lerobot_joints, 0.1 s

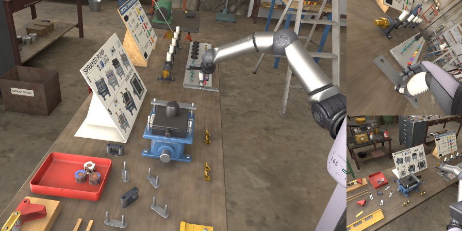R joints 156 46 -33 75 -67 -52 93, 346 -649 65, 0 0 -100, -30 -95 0, 19, tips 12 23 104, 19 55 105, 5 55 105, -8 36 47. Torso joints 697. Base. Camera 806 553 677, -23 -82 -52, -97 22 8
{"j1.pos": 156.2, "j2.pos": 45.7, "j3.pos": -33.4, "j4.pos": 74.9, "j5.pos": -66.5, "j6.pos": -52.3, "j7.pos": 92.9, "grip.pos": 24, "thumb_x.pos": 12.4, "thumb_y.pos": 23.3, "thumb_z.pos": 104.3, "index_x.pos": 19.3, "index_y.pos": 55.1, "index_z.pos": 105.0, "middle_x.pos": 4.9, "middle_y.pos": 54.8, "middle_z.pos": 105.3, "ring_x.pos": -8.2, "ring_y.pos": 36.1, "ring_z.pos": 46.6, "t1.pos": 697.0, "forward.pos": 0.0, "left.pos": 0.0, "turn_left.pos": 0.0}

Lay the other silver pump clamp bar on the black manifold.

{"j1.pos": 159.4, "j2.pos": 41.4, "j3.pos": -33.8, "j4.pos": 74.9, "j5.pos": -62.7, "j6.pos": -56.4, "j7.pos": 89.4, "grip.pos": 6, "thumb_x.pos": 13.4, "thumb_y.pos": 39.7, "thumb_z.pos": 99.4, "index_x.pos": 18.5, "index_y.pos": 48.1, "index_z.pos": 103.0, "middle_x.pos": 4.6, "middle_y.pos": 46.9, "middle_z.pos": 102.4, "ring_x.pos": -8.2, "ring_y.pos": 36.7, "ring_z.pos": 46.7, "t1.pos": 697.3, "forward.pos": -0.2, "left.pos": 0.0, "turn_left.pos": 0.0}
